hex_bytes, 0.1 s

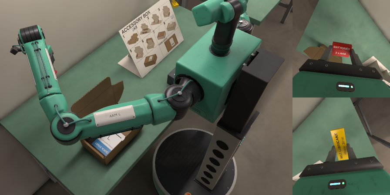R 179 1074 1615, 0 100 1, 90 0 43, 35. L -420 857 764, 0 100 0, 16 0 99, 59. Base. Camera 2017, 0 80 60, 100 0 0

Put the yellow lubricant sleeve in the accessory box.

70A80D730800800800C8F800800800806804800916800800800
